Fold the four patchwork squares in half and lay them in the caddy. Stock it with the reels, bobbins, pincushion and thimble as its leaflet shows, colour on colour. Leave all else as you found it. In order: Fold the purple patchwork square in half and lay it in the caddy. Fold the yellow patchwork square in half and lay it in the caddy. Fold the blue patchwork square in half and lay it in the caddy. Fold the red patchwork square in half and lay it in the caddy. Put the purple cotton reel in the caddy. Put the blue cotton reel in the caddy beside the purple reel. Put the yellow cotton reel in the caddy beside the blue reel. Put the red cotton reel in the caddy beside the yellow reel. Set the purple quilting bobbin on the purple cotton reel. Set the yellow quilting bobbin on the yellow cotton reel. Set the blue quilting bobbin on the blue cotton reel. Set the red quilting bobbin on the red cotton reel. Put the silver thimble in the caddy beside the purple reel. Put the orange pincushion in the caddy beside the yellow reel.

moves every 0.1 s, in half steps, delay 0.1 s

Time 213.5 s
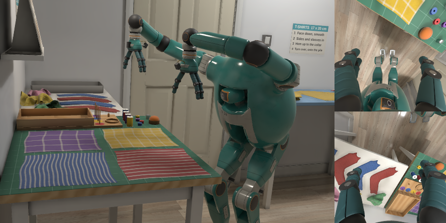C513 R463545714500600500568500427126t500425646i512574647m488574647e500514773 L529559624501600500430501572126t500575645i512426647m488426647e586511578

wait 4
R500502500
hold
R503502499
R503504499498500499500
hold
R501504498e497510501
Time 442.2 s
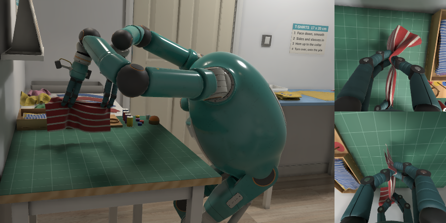C513 R451563570478597496532503405000t500503642i512515645m488514646e474503648 L420562557470595493468497595000t500508646i512496648m488495647e480532508

B511469500
B510473500
B508476500
B507480500
B506485500
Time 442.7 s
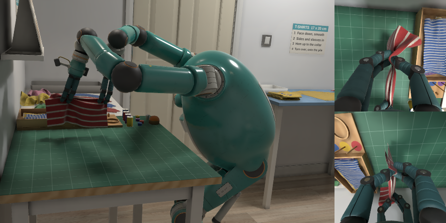C513 R446563586478597496532503405000t500503642i512515645m488514646e469503663 L414562573470595493468497595000t500508646i512496648m488495647e475532522

B504490499
B502494500
hold
hold
hold
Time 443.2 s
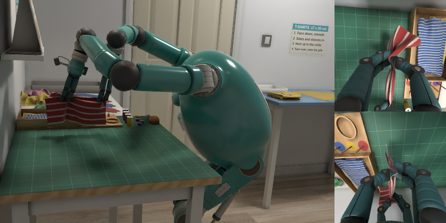C513 R444563590478597496532503405000t500503642i512515645m488514646e468503666 L413562577470595493468497595000t500508646i512496648m488495647e474532525

hold
hold
hold
hold
hold
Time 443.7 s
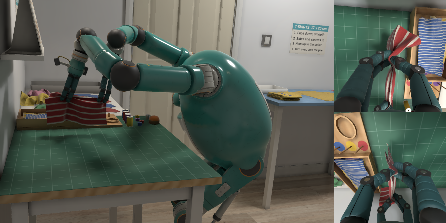C513 R444563589478597496532503405000t500503642i512515645m488514646e468503666 L413562577470595493468497595000t500508646i512496648m488495647e474532525

hold
hold
hold
hold
hold
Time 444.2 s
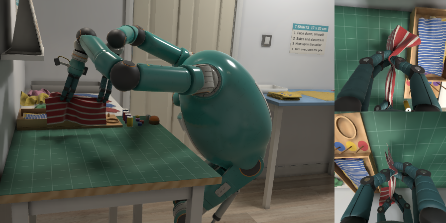C513 R444563589478597496532503405000t500503642i512515645m488514646e468503666 L413562577470595493468497595000t500508646i512496648m488495647e474532525

hold
R494500499499500502500 L494500499499500502500
R488502498 L488500498500500504500
R479504496500500504500 L479502496500500509500
R473504495501500507500 L473504495499498511500
R468504497500500509500 L468506497498498512500
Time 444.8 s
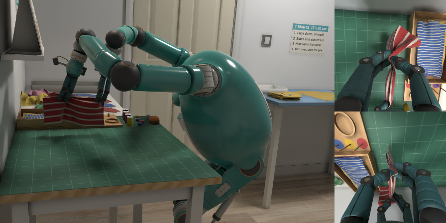C513 R442564589476597496532504405000t500503642i512515645m488514646e468504665 L410562577466594493468496595000t500508646i512496648m488495647e474532525

R464504499500498509500 L464506499498500512500
R465506502499498506500 L465508502498500512500
R469508504499500506500 L469508504499500511500
R474508507501500507500 L472508506500500509500
R477508509 L476506508501498507500
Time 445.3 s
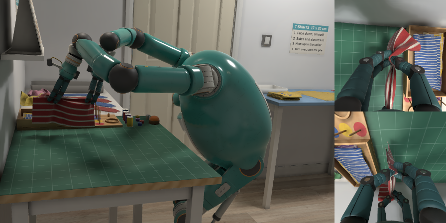C513 R432565589469595495532506406000t500503642i512515645m488514646e467507665 L400564577456589491468494595000t500508646i512496648m488495647e472535527

R480508512501500503500 L481508510500498504500
R485510517501500503500 L483510516501500503500
R485510519501500503500e496496516 L485512519501500503500
R483512523501500503500 L484512521501500503500
R484512526 L484514526
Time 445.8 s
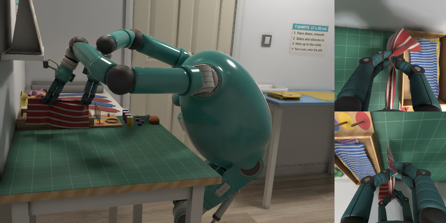C513 R427568593466594496532508406000t500503642i512515645m488514646e466507667 L396567580453588491467493594000t500508646i512496648m488495647e470536530

R485514528502500501500 L483514527502500501500
R486514531 L484514530503500504500
R487514529502500501500 L485514528
R493508517 L492510516
R497502505 L497502505
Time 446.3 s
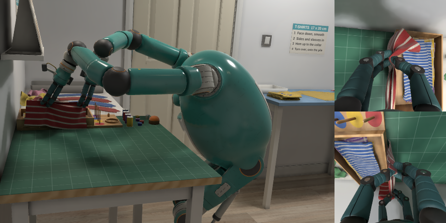C513 R422572601465594497532509406000t500503642i512515645m488514646e464509674 L391571588451587492468491594000t500508646i512496648m488495647e466539537

hold
hold
hold
hold
hold
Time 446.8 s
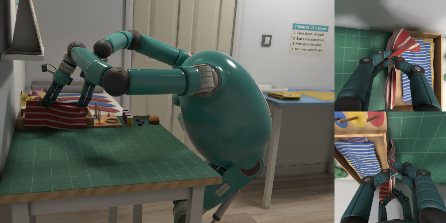C513 R422572601465594497532509406000t500503642i512515645m488514646e464509674 L391571588451587492468491594000t500508646i512496648m488495647e466539537

hold
hold
hold
hold
hold
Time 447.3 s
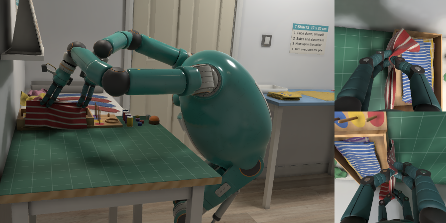C513 R422572601465594497532509406000t500503642i512515645m488514646e464509674 L391571588451587492468491594000t500508646i512496648m488495647e466539537

R495506513 L494506512502500501500
R491510527502500501500 L489512526
R489512530 L488514532503500499500
R491512531502500501500 L491510531
R491512529504500502500e498496521 L491510529502500501500
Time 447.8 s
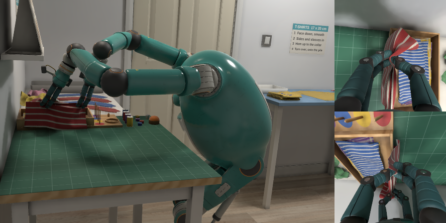C513 R420574605465593498532510406000t500503642i512515645m488514646e462509678 L389573593451587493468489594000t500508646i512496648m488495647e464540540

R491510529504500502500e499494520 L489510530504500502500
R491508529e498496521 L489510530504500502500
R491510531504500500500 L491510531
R489510530 L491510531504500502500
R490508528502500501500 L490508528
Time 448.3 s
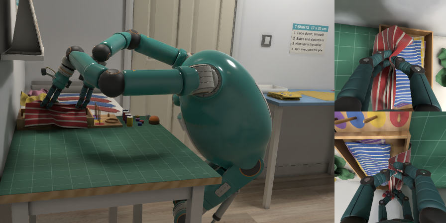C513 R417577615463593501532514406000t500503642i512515645m488514646e461509685 L386576602450587495468487594000t500508646i512496648m488495647e460542548

R491510529502500501500 L490510528504500502500
R491512529 L489510530
R491512531503500499500 L491514529503500499500
R491512529504500500500 L490514528504500500500
R490512528 L491514527504500500500
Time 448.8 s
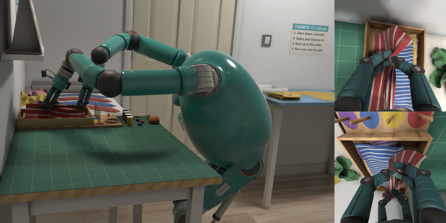C513 R414580623463593503532516407000t500503642i512515645m488514646e460510691 L383579610450587498468484593000t500508646i512496648m488495647e458544555

R491512527503500499500 L491514527504500500500
R491512529 L490512528
R491514529501500498500 L491514529503502499500
R491514529 L490514528
R490514528501502498500e501500519 L490514528503500499500
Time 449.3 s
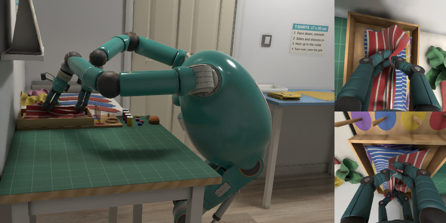C513 R412583631464593505532517407000t500503642i512515645m488514646e460512697 L381583618450587501468481593000t500508646i512496648m488495647e457545561

R492512525 L492512525503500499500
R494510520501500498500 L493510521
R496508516 L493508517
R496506512 L496506512
R499504506
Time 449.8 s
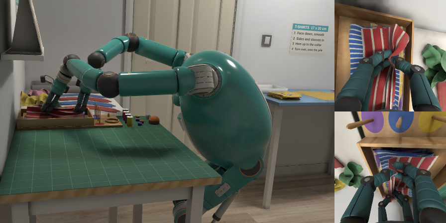C513 R410586637465593506532518407000t500503642i512515645m488514646e460513700 L378586624451587502468480593000t500508646i512496648m488495647e456546567

L499500502503500499500
R500500500
L498500499500500500500
hold
R500496500498500499500 L501496498
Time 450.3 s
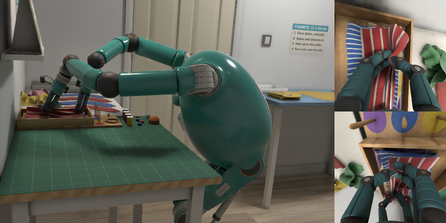C513 R409587637465593506532518407000t500503642i512515645m488514646e460513700 L378586624451587503468479592000t500508646i512496648m488495647e456546567

R500490500 L501492498497500501500
R502484501496500503500 L501486498496500503500
R502480501 L500482500495498502500
R500478500496498503500 L500478500494498503500
R500474500495498504500 L500474500494500503500
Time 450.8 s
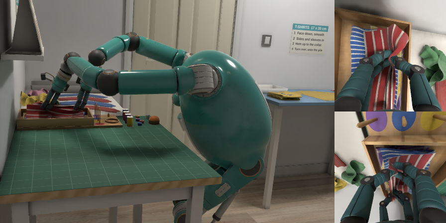C513 R410582637464593503532515407000t500503642i512515645m488514646e461511702 L378582624449586499468482593000t500508646i512496648m488495647e456544568

R502472501495500504500 L500474500494500503500
R502472501495500504500 L500474500494498503500
R501474503494498503500 L501474503495498502500
R500474504494498503500 L498474504495500502500
R499474506494500503500 L497476505492500503500
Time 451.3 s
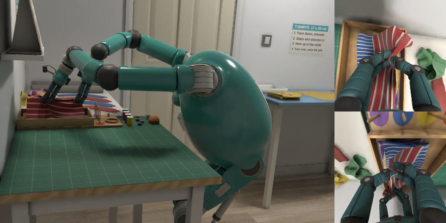C513 R410575638460592498533512406000t500503642i512515645m488514646e462508707 L378574624447585494468487594000t500508646i512496648m488495647e455539570

R499474506495500504500e509484514 L497474505492500503500
R498474508495500504500e511482517 L498476508495500502500
R498476508494500503500 L497476510495498502500
R497476510492500503500 L497478510492498503500
R496476512 L497478510492500503500
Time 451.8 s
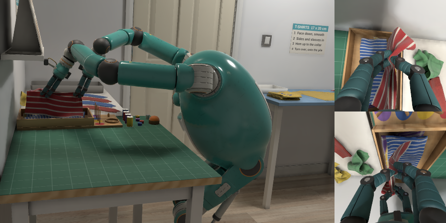C513 R409568640457590492532507406000t500503642i512515645m488514646e465505712 L378567626446583488467492594000t500508646i512496648m488495647e455534576

R498480512495500502500 L495482509495500502500
R497482510495500502500 L495484509495500502500
R497486510495500502500 L496488507
R498492508 L497492505497500501500
R500496504 L499496502
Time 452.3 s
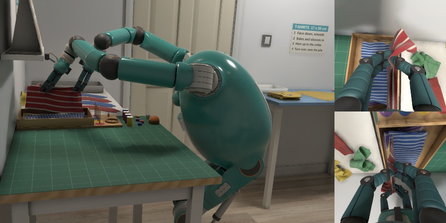C513 R408564642456589488532504405000t500503642i512515645m488514646e466504716 L377563628445582484467496594000t500508646i512496648m488495647e455531581

hold
hold
hold
hold
hold
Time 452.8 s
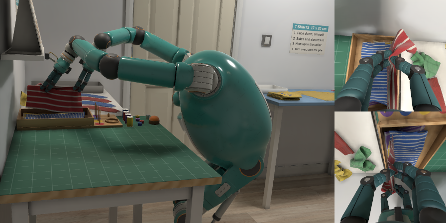C513 R408563642456589488532504405000t500503642i512515645m488514646e466504716 L377563628445582484467496594000t500508646i512496648m488495647e455531581

hold
hold
hold
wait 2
R500502500 L497502501500498500500
L497506501500494500500
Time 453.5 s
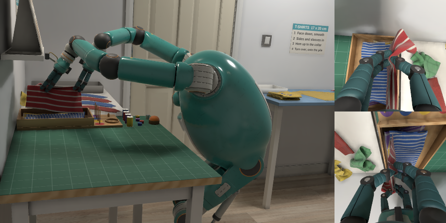C513 R408563642456589489532504405000t500503642i512515645m488514646e466504716 L377563628445582484467496594000t500508646i512496648m488495647e455531581

R500504500 L500510500501492498500
R500504500499500497500 L501514498502490496500
R501504498 L499516497502488496500
R501506498501500498500 L499516497499488497500
R501506498 L500514496499490497500
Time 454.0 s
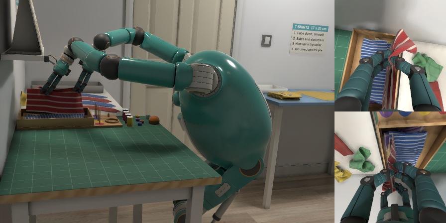C513 R408565642457590489532503405000t500503642i512515645m488514646e466505716 L377567628449583479458497591000t500508646i512496648m488495647e455532585

R502506496 L500512496501492498500
R504506493498500499500 L502510492500492500500
R506506489496500498500 L504510488498494499500
R506506488496500498500 L503508486496496498500
R506504485496500500500 L503508486495496497500
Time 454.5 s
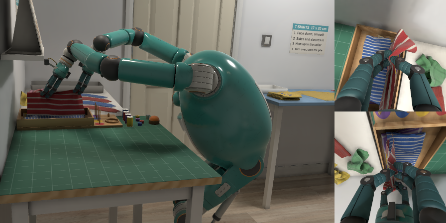C513 R409567640458590487532502405000t500503642i512515645m488514646e465506715 L378570626452584476452498588000t500508646i512496648m488495647e455533585

R506504485494500499500 L503508486495498497500
R505506487495498497500 L503508486496500498500
R504506488 L502508488496500498500
R504504488497500496500 L501508489497500496500
R504504493 L502506492
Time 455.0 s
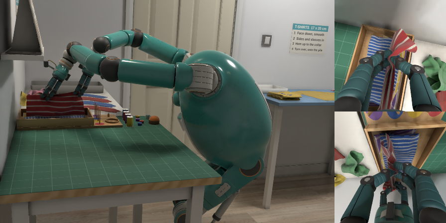C513 R410568636460590484533497405000t500503642i512515645m488514646e464507714 L379572622454584472452502587000t500508646i512496648m488495647e455534583

R503504495 L501504494499500497500
R504502497498500499500
L498502499
hold
hold
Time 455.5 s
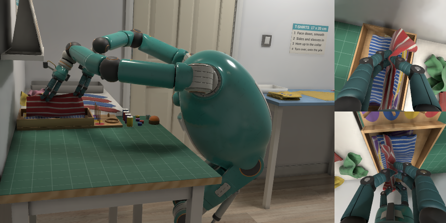C513 R410569636461591483532496405000t500503642i512515645m488514646e464508713 L379572622455585472452503587000t500508646i512496648m488495647e455534583

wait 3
R501502498 L499502497
R502504496 L499506497498500499500
R504508493498500499500e500496496 L499508497499500497500
R505510491 L499510497499500497500
R504512488496498498500 L500512496499500497500
R506516489497500496500 L499516493498500495500
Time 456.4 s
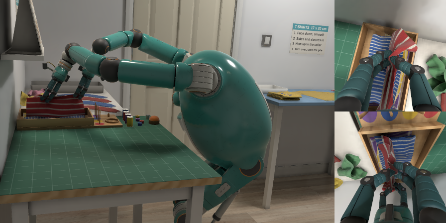C513 R410570634462591482532495405000t500503642i512515645m488514646e464508712 L379574621457585471452505587000t500508646i512496648m488495647e455534583

R504516488497500496500 L499514493
R504514488 L501514494497500496500
R506514488496500498500 L502514492497500496500
R506516488496500495500 L502512492497502496500
R505516487 L500512491497502496500
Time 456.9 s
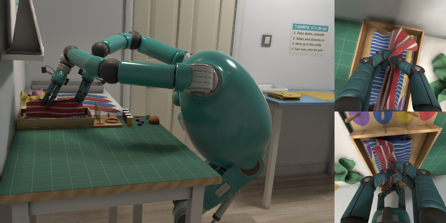C513 R412575631465591480532492406000t500503642i512515645m488514646e462511711 L380578619460587470452508587000t500508646i512496648m488495647e455536583

R505514487496500498500 L500512491497502496500
R505514487497500496500 L503512490497504496500
R505514487497498496500 L503512490497504496500
R505516487497498496500 L501514489497502496500
R505516487497500496500 L502512488497502496500
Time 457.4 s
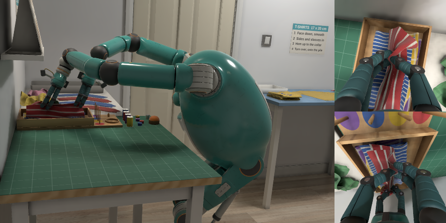C513 R413579628468592478532488406000t500503642i512515645m488514646e461514709 L381581617463587469455512588000t500508646i512496648m488495647e455538582

R505514487496500495500 L504512488500502496500
R504514488497500494500 L504510488500502496500
R504516488498498495500 L501510489497502496500
R504514488498498495500 L501512489497502496500
R504512488498500495500 L503512490498502495500
